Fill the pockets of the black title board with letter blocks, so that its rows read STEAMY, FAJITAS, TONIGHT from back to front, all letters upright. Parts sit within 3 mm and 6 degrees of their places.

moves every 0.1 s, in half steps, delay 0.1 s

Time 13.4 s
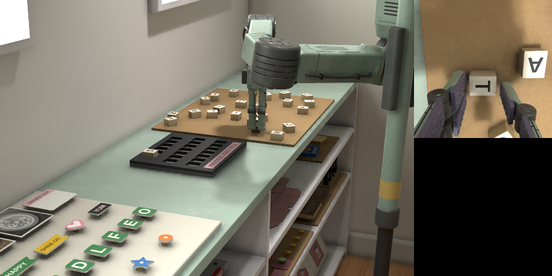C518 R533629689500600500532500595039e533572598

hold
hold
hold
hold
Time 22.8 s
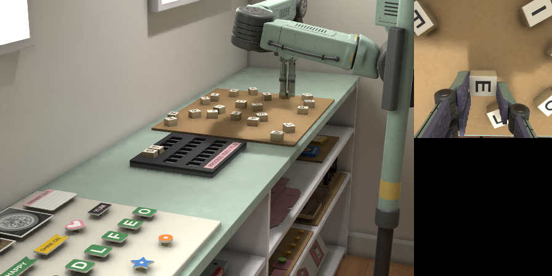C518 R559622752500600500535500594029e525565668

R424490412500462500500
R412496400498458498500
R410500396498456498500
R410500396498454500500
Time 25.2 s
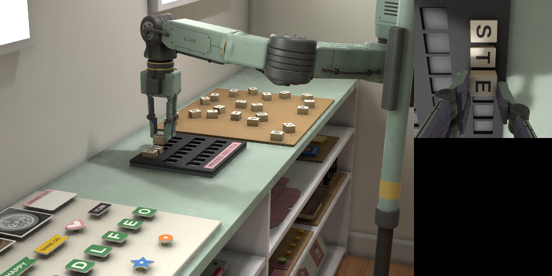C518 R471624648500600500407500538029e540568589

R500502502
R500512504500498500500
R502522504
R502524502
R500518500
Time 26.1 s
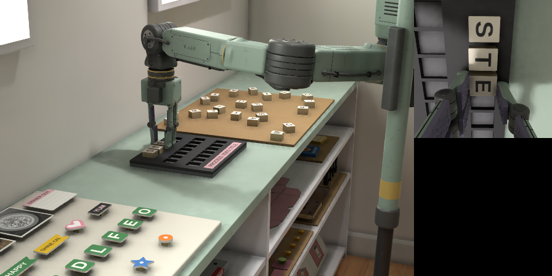C518 R471629648500600500407500537029e539571589

hold
R500502500500500500510
hold
hold
hold
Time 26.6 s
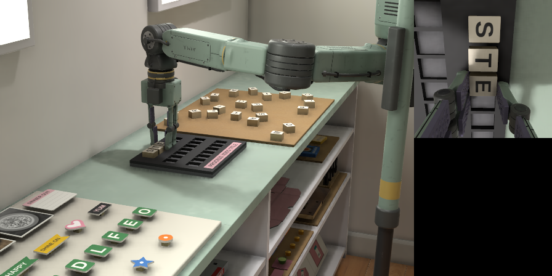C518 R471629648500600500407500537032e539571589

hold
hold
R500492500
R500478500
R504466506
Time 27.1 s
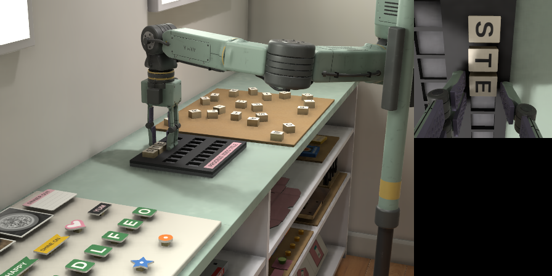C518 R471629648500600500407500537039e539571589

R508464518500502500500
R517470540500508500500
R531476567500514500500
R544486591500518500500
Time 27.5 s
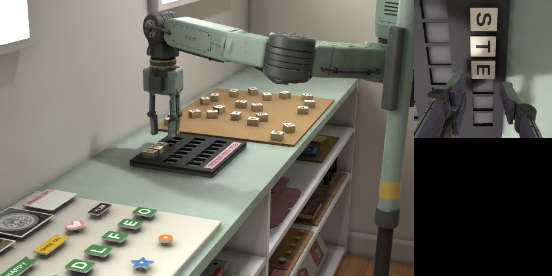C518 R473622652500600500408500539039e539567590

R550494607500522500500
R553498617500524500500
R555500619500524498500
R557500619500524498500
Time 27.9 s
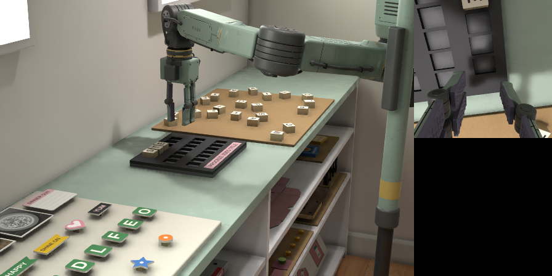C518 R482620673499600500415500552039e534565599

R555500619500524500500
R555500617502522500500
R555500617502522500500
R555500619502524500500
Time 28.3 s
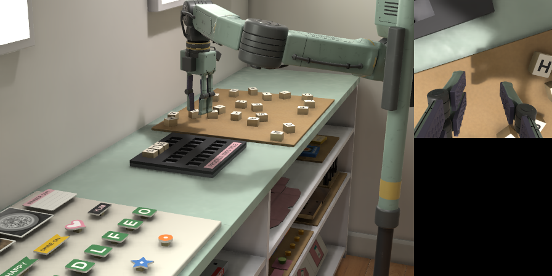C518 R494620698500600499424500565039e527564614

R555500621500524500500
R553500617500524500500
R555500617502524500500
R555500615502522500500
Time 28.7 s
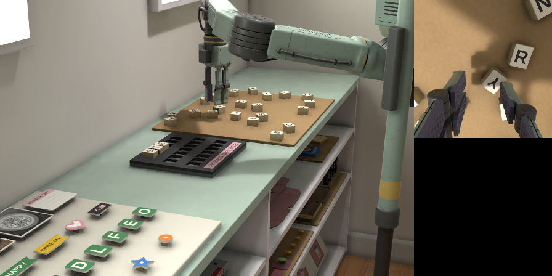C518 R505620723500600499437501578039e523564635

R555502619502524500500
R553502617502524500500
R555500617502522500500
R557500619502524500500
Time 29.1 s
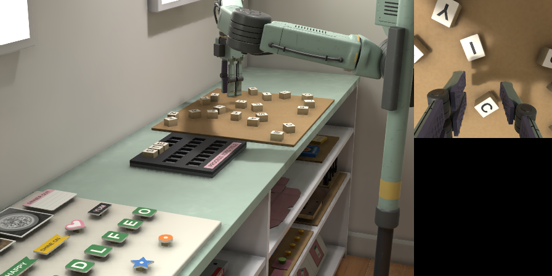C518 R516621747500600500451500587039e523564657

R555504617500524502500
R552508613500522502500
R552510611502522500500
R546514599502520500500
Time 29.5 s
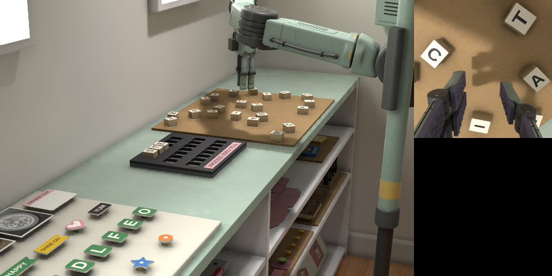C518 R528621772500600499466501594039e531566682

R540516585502518502500
R529514563502512502500
R517508540502508500500
R508504522502504500500
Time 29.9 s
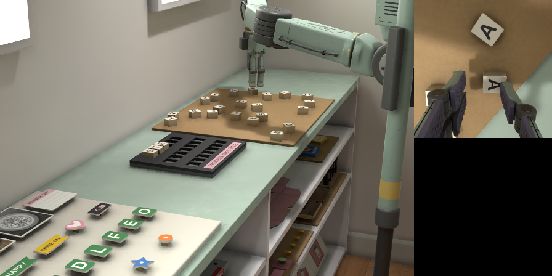C518 R537624790500600499478501598039e542568700

hold
hold
hold
hold
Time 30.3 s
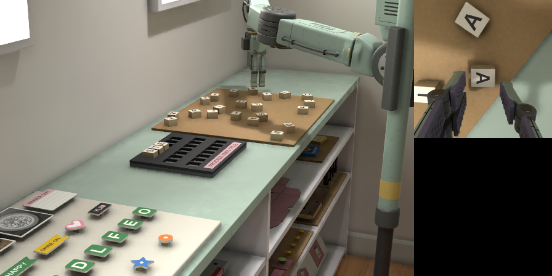C518 R538625793500600500480500598039e544569703

hold
R498500500
hold
hold
hold
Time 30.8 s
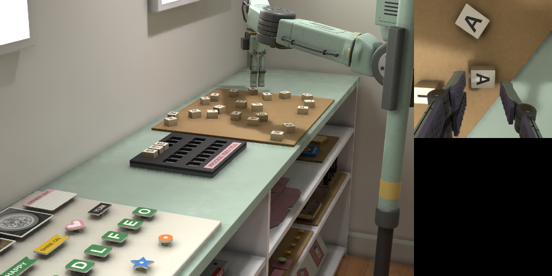C518 R537625792500600500480500598039e543569702

R498516500
R498530500
R498530500
R500516500500500500461
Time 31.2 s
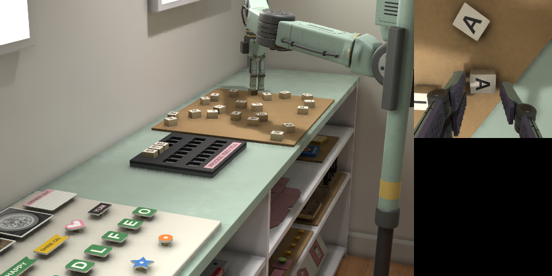C518 R537629793500600500480500598039e543570702

R500506500
hold
hold
hold
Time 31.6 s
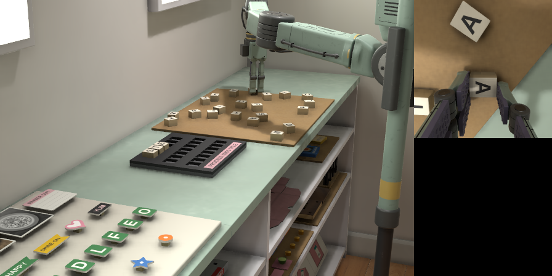C518 R537630793500600500480500598030e543572702

hold
R500498500
R500482500
R498464498
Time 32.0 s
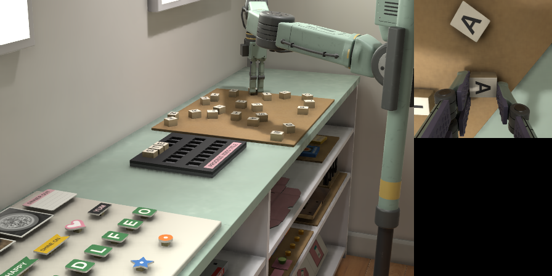C518 R537630793500600500480500598029e543571702

R494456486500498500500
R487460472500494500500
R473468445500488500500
R462478419500484500500
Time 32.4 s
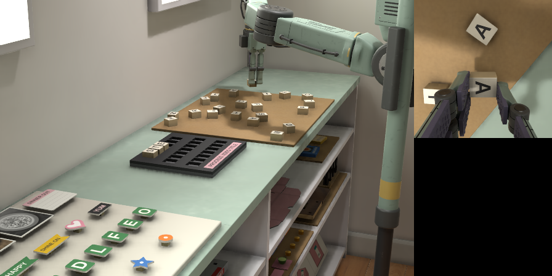C518 R535621789500600500477500597029e541567700

R452490397500480498500
R445496383498476498500
R443500377498474498500e449504381
R441502375498474498500e459502379
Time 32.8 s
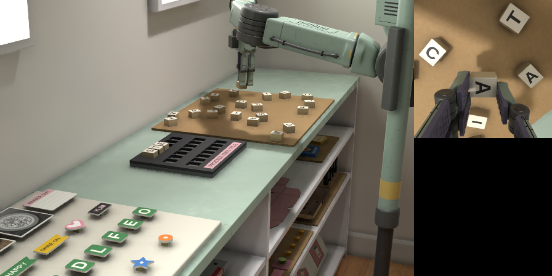C518 R525619767499600501462499593029e529564679

R441502375498474498500e469500381
R443498377498474500500
R441500375498474500500
R441502377498474498500
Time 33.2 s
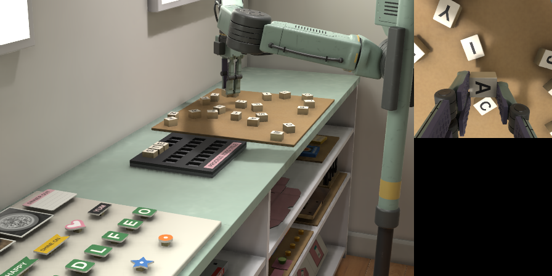C518 R513619741499600501446499584029e523564654

R441502377498474498500
R443500377498474498500
R441500375500476500500
R443500379500476500500
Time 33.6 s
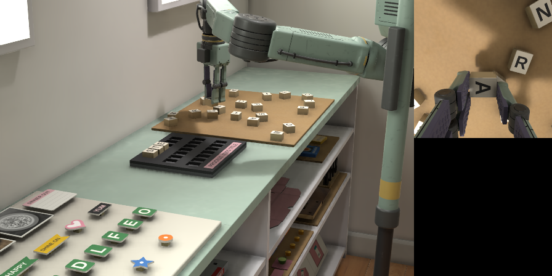C518 R501619715500600500431500573029e523564630

R443500377498474500500
R443500379498474500500
R441504377498474500500
R441506375498474500500
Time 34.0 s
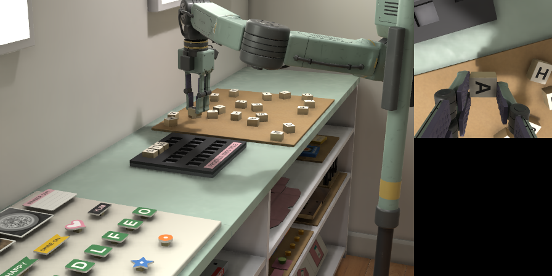C518 R489619689500600500419500559029e528564610

R445510379500476500500
R448512387500478500500
R454516403498480500500
R464516423498484500500
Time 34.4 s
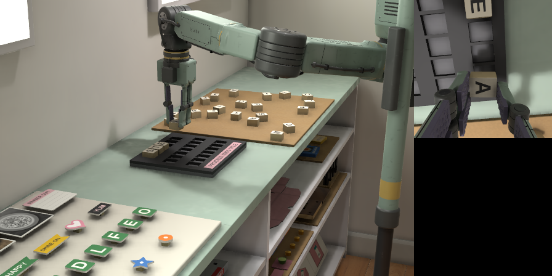C518 R478621664500600501410500544029e535566596

R475512449498490502500
R485508470500494502500
R492504486
R498500496500498500500
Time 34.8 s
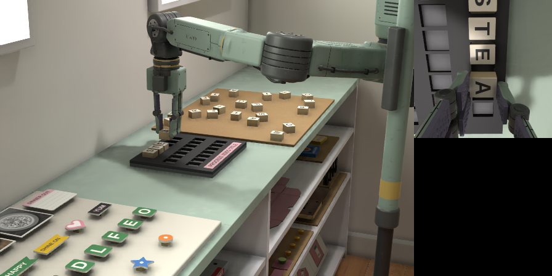C518 R474624655500600500407500538029e538567592

R500498500
hold
R500502500
R500514500
R500524500
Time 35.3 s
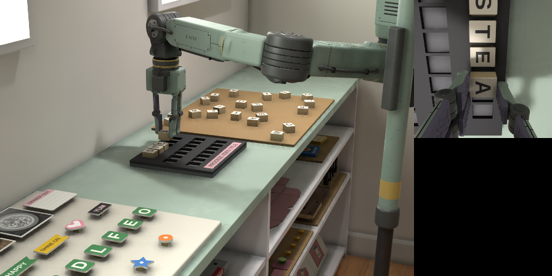C518 R473624654500600500407500537029e538567591

R500524500
R500516500
R500512500
R500512500
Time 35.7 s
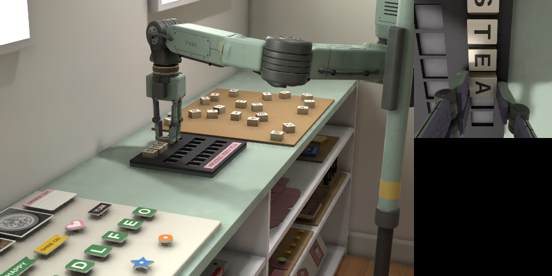C518 R473628655500600500407500538029e538570591

hold
hold
hold
R500500500500500500510
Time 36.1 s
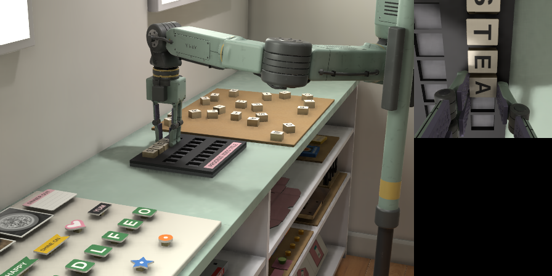C518 R473629654500600500407500537029e538570591

hold
hold
hold
hold
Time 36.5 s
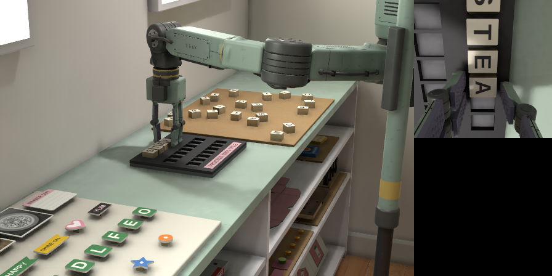C518 R473629654500600500407500538039e538570591

hold
R500492500
R500478500
R506468502
R518466504
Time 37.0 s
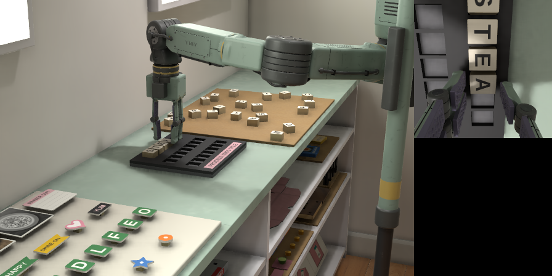C518 R474626655500600500407500537039e538569591

R540470509
R566476515
R589486524
R607494528
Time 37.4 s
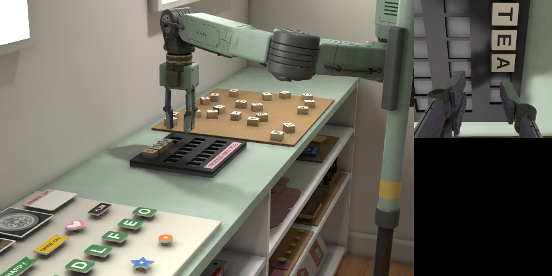C518 R484621657499600500407499537039e541566588

R617498531500498498500
R617500529e523496476
R621502531e518498480
R619504531
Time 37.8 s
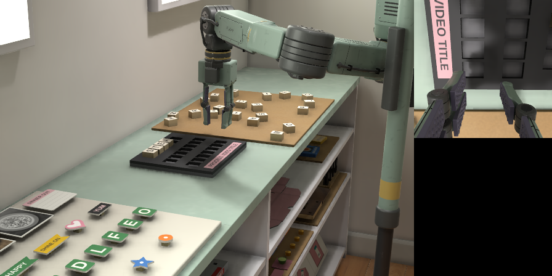C518 R507620663499600500407499537039e546563582

R619506531500498498500
R615512529
R603514526
R585516524
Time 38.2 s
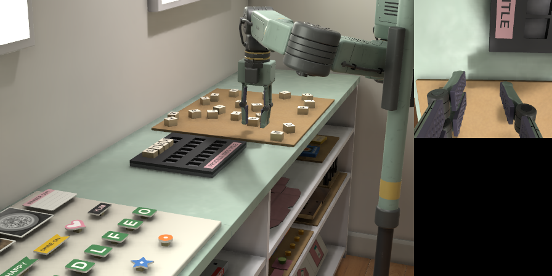C518 R531622669499600500407499536039e549562581

R564514517
R542510511
R522506506
hold
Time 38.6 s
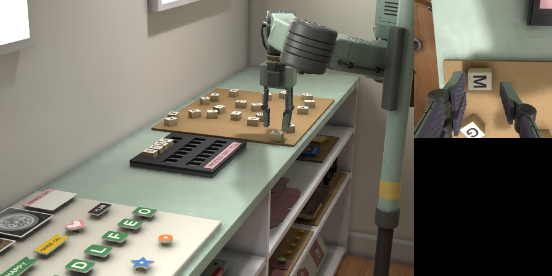C518 R543625673499600500407499536039e547561582

R502500500
hold
R500500500
R500508500
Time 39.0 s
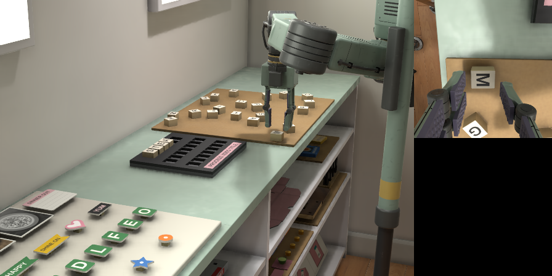C518 R544625673500600500407500536039e547561582

R500524500
R500530500
R500522500
R500510500500500500461
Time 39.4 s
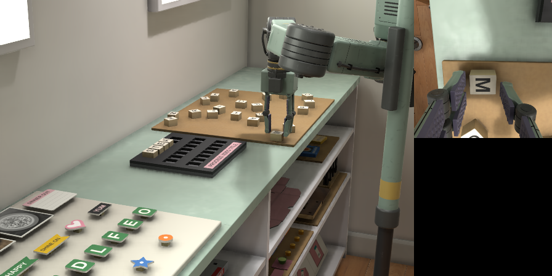C518 R544629673500600500407500536039e547563583

R500504500
hold
hold
hold
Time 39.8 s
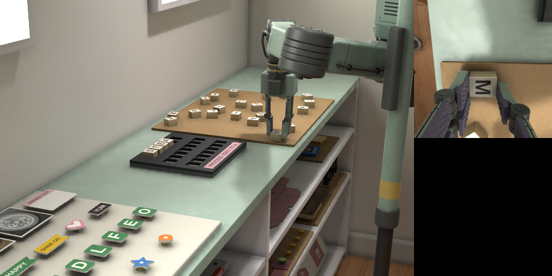C518 R544630673500600500407500536030e546563583

hold
hold
hold
R500490500
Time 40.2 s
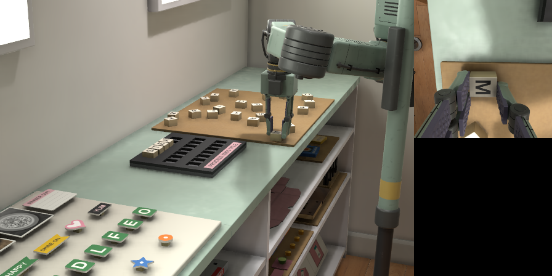C518 R544630673500600500407500536029e546563583

R500472500
R492460498
R480458496
R454464493
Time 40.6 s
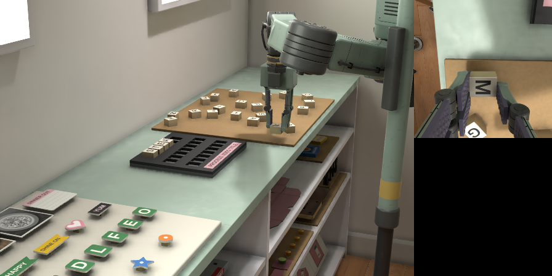C518 R543624672500600500407500536029e547561582

R422474488
R396486484
R376496479
R364500479500502502500
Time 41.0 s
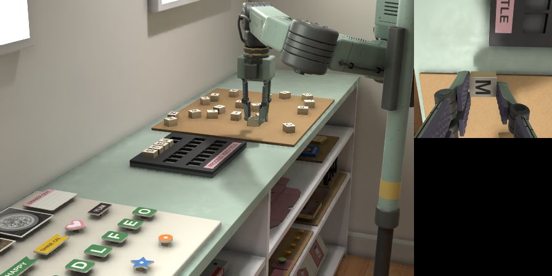C518 R526619670501600500407501536029e548561582

R358504477
R364508479
R366512479
R380516481500502504500
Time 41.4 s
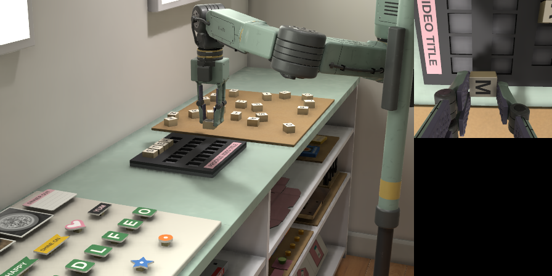C518 R497620665502600500407501537029e543564586

R400516484
R426514488
R452510493
R474506497
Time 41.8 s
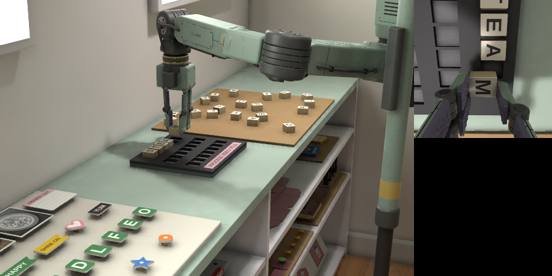C518 R478623662501600500407501537029e537567593

hold
hold
R500500500
hold
R500508500
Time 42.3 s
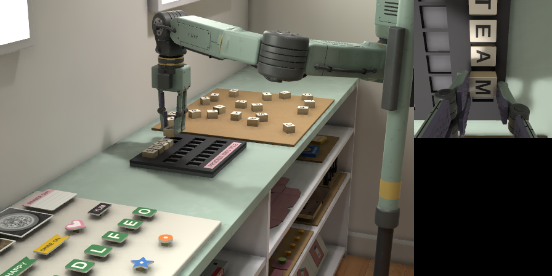C518 R476624661500600500407500537029e537567594

R500520500
R500526500
R500520500
R502514500
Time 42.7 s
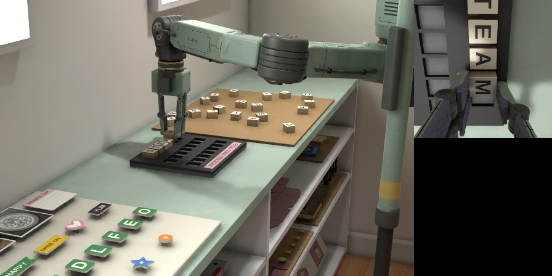C518 R476627661500600500407500537029e536569594

R500512500
R500510500
hold
hold
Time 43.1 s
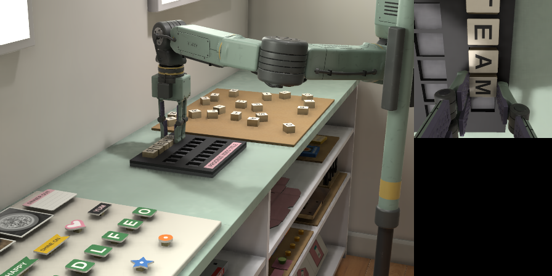C518 R476629661500600500407500537029e536570593

hold
hold
R500502500500500500510
hold
hold
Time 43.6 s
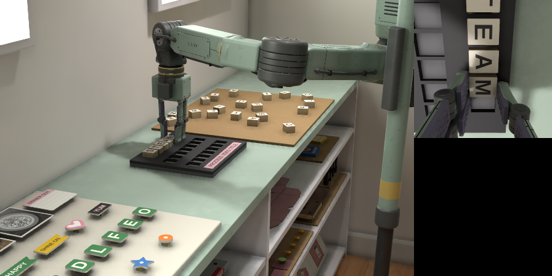C518 R476630661500600500407500537032e536570593

hold
R500492500
R500478500
R504466506500496500500
